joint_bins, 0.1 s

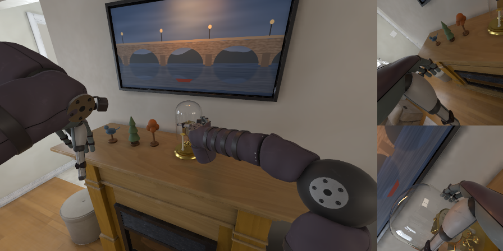R joints 31 7 38 101 48 -40 21, 713 -343 190, 98 21 2, 21 -98 1, 114, tips 17 -31 134, 21 111 140, 4 112 140, -13 111 136, -29 107 120. L joints -43 3 5 88 -40 78 46, 484 71 221, 0 0 -100, -100 0 0, 114, tips 15 24 137, 21 -109 141, 4 -109 141, -13 -110 136, -28 -111 118. Torso joints 499. Camera 57 -38 461, 85 -38 -38, -41 -91 0

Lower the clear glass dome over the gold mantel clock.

135 131 135 132 122 123 133 252 128 128 128 128 128 128 128 128 128 128 128 128 128 128 128 128 128 128 128 128 128 128 255 128 128 128 128 128 128 128 128 128 128 128 128 128 128 128 128
